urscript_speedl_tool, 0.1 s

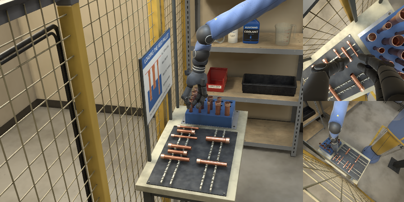R 148 823 1538, -17 99 -1, 83 15 54, 22, tips 0 -23 176, 15 22 178, -15 22 178. Base. Camera 976, -3 46 89, 100 7 0

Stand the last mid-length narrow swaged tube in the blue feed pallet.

speedl(in_tool([0.025, -0.048, 0.119, -0.47, -0.29, -2.02]), a=5)
rq_move(218)
set_thumb([0.000, 0.000, 0.000])
set_index([0.000, 0.000, 0.000])
set_middle([0.000, 0.000, 0.000])
set_base([0.000, 0.000, 0.00])
